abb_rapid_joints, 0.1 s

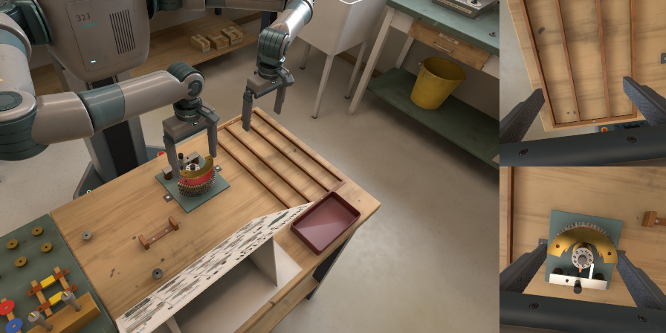R joints 95 17 -95 109 -92 85 91, 542 3 107, 9 0 -100, 0 -100 0, 113. L joints 90 55 -89 120 -89 91 65, 520 283 111, 0 0 -100, 0 -100 0, 128. Torso joints 646. Base. Camera 1067 -339 821, -44 48 -76, 66 75 9
T_ROB_R: MoveAbsJ [95.0,17.2,-95.2,108.5,-91.9,84.8,91.3], vmax, fine, tool0;
T_ROB_R: g_MoveTo 113.3;
T_ROB_L: MoveAbsJ [90.5,55.1,-88.7,120.0,-89.3,91.3,65.0], vmax, fine, tool0;
T_ROB_L: g_MoveTo 128.0;
Set_torso [645.6];
Set_base [0.0,0.0,0.0];

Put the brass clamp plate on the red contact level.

T_ROB_R: MoveAbsJ [95.1,17.6,-95.2,108.9,-92.0,84.8,91.3], vmax, fine, tool0;
T_ROB_R: g_MoveTo 105.0;
T_ROB_L: MoveAbsJ [90.4,55.0,-88.7,120.0,-89.3,91.3,65.1], vmax, fine, tool0;
